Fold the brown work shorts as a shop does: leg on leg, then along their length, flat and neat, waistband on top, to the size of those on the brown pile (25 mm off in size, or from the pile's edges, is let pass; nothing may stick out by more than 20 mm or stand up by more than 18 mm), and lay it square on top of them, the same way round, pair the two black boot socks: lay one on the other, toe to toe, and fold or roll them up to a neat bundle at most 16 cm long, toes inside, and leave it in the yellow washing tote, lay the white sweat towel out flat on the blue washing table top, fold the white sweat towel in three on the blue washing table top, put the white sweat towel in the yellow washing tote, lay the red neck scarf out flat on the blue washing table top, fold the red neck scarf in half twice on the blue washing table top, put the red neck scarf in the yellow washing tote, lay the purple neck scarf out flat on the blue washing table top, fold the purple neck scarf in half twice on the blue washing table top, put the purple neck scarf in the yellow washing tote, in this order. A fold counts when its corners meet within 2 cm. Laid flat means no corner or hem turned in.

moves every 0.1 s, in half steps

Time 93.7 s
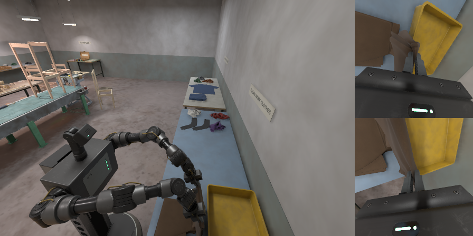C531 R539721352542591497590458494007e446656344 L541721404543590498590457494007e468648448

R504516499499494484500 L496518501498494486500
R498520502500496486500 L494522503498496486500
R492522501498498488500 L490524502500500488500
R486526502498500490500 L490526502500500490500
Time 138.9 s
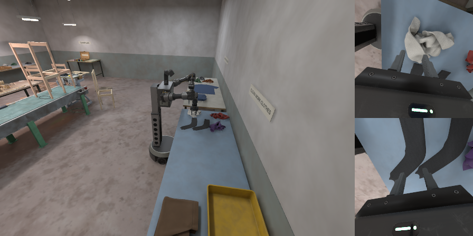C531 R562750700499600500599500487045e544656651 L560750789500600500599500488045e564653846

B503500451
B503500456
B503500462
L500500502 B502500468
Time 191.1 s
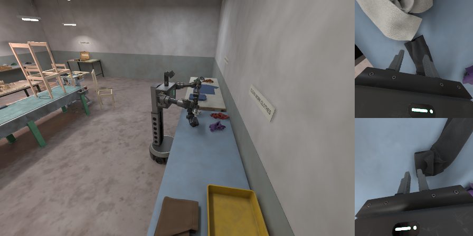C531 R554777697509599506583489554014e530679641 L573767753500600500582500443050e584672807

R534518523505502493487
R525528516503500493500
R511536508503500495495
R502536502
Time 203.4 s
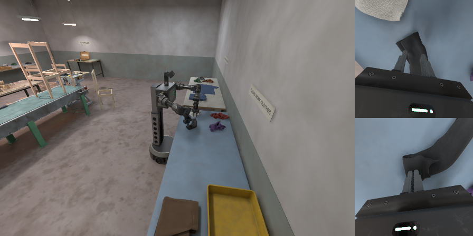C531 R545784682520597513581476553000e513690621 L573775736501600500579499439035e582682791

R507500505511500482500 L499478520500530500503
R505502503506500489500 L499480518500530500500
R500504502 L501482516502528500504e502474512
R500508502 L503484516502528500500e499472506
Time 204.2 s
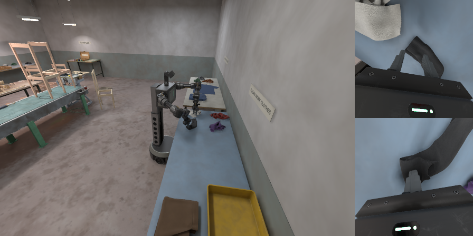C531 R546787683528594518579466551000e507696617 L573769742500600500549500413046e583674797

R500508500 L501494508500512500500
R500508500 L501496504500508500500
L500498502500506500500
hold
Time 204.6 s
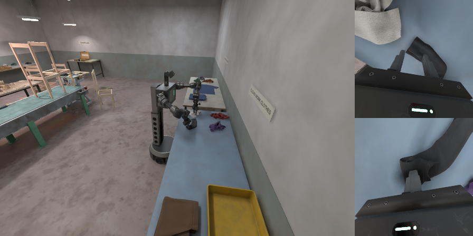C531 R546789683528594518579466551000e507697617 L573768743500600500543500410046e583673798

hold
hold
R500502500
R500504500
R500506502
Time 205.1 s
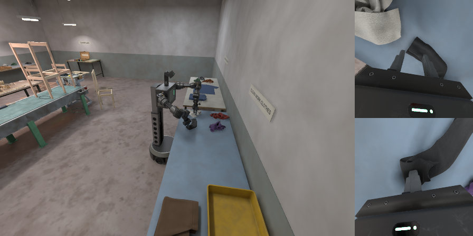C531 R546789683528594518579466551000e507697617 L573768743500600500542500409046e583673798

hold
R502504502
hold
hold
hold
R500504500
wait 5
R505504503502500500510
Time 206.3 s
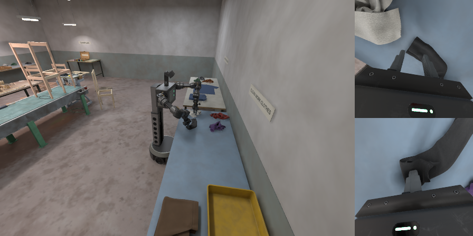C531 R546790683528594518579466551000e507698617 L573768743500600500543500409046e583673798

R507502505502500500516
R509502505498500502500
R507504503495498507511
R507506505494500511500
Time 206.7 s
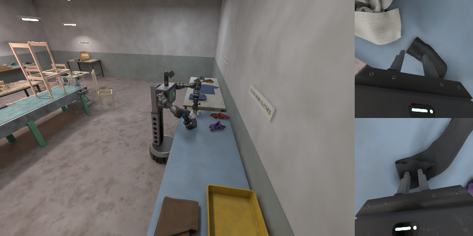C531 R548789684527595518579468552023e510697619 L573768744500600500543500409046e583673798

R507508503492500513508
R509506505492500513500
R507508503492500513506
R507506505492500511500
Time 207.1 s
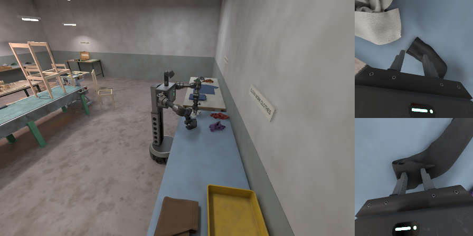C531 R550789685518597513582478553036e517694625 L573768744500600500543500409046e583673798

R507508503492500511506
R507508503492500511500
R505508503492500511500
R504508501492500511500
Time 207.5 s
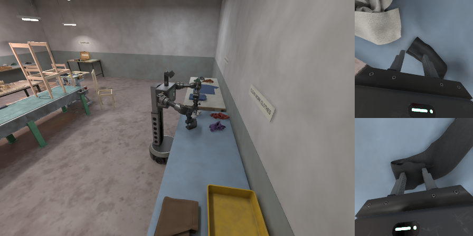C531 R551790686510599507583488554043e523693631 L573768744500600500542500409046e583673798

R504508501492500511497
R502506500495500507496
hold
R500504500500500500503
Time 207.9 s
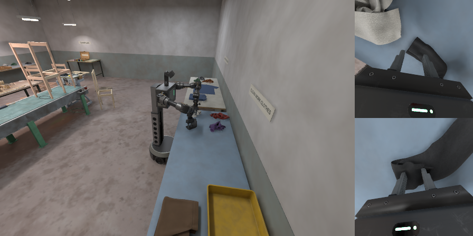C531 R551790686504600503584495554039e526692635 L573768744500600500542500409046e583673798

hold
hold
hold
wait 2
R500500500
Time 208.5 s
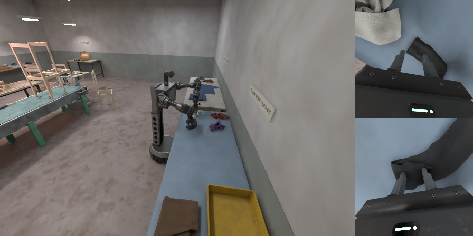C531 R551790686504600503584495554042e526692635 L573768744500600500543500409046e583673798

R500496500
R498488498
R493480497500500500497
R484480488502500498500
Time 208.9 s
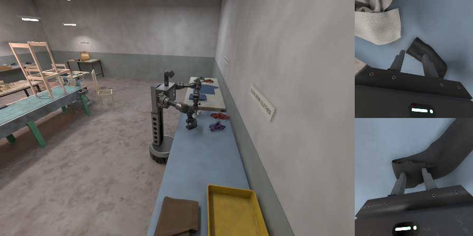C531 R551788686504600503584495554042e526690635 L573768743500600500543500409046e583673798

R474488480503500493494
R467496473505500493500
R465502473505500495500
R475512482
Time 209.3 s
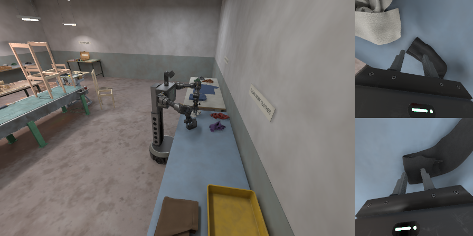C531 R545786681508599506583490554036e519690626 L573768743500600500543500409046e583673798

R487520492
R496518499
R498514498
hold
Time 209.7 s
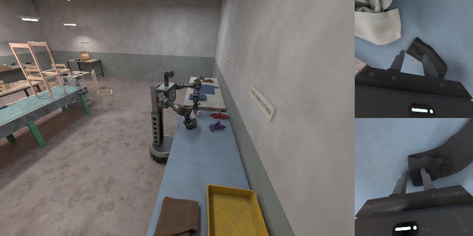C531 R543790680508599506583490554036e517693625 L573768744500600500543500409046e583673798

hold
hold
hold
hold
R500502500
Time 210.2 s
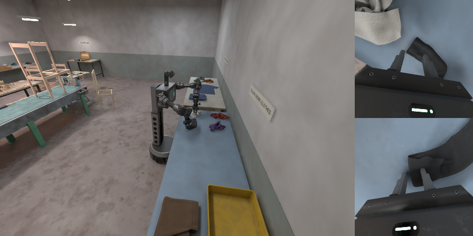C531 R543790680508599506583489554036e517693625 L573768744500600500543500409046e583673798

R500504500
R500506500
R500506500
R500506502
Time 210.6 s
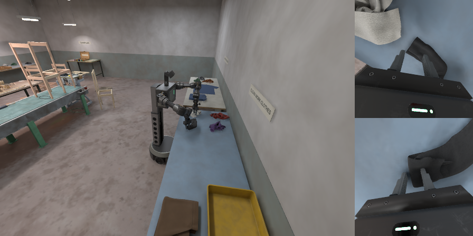C531 R543791680509599506583489554036e517694625 L573768744500600500543500409046e583673798

hold
R500504500
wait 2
R500504500500500500495
R502504502500500498500
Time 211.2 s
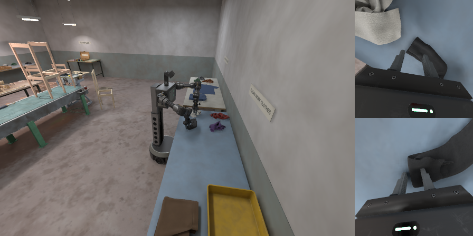C531 R543791680509599506583489554035e517694625 L573768744500600500542500409046e583673798

R505504503500500498490
R505504503502498498500
R503504504502498498495
R503504504503500495500
